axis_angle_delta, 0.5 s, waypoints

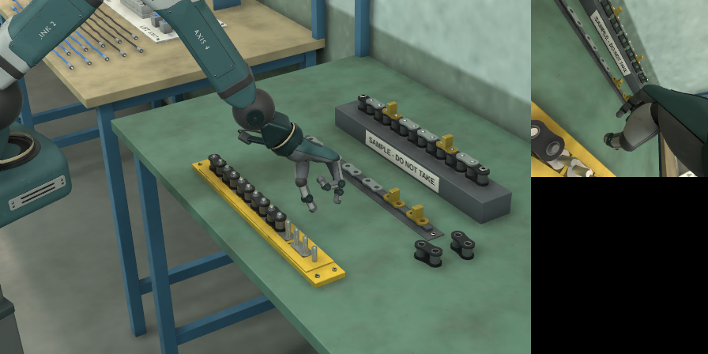R 493 -376 81, -10 -29 -95, 95 -32 0, 23, tips 15 21 124, 15 73 125, 6 43 74. Base. Camera -571 -1299 950, 61 62 -50, 69 -72 -5

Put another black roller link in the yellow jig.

position: 9.1 -16.5 -1.4; rotation: -0.92 0.27 0.28 6.5; thumb: 0.0 0.0 0.0; index: 0.0 0.0 0.0; middle: 0.0 0.0 0.0
base: 0.0 0.0 0.0
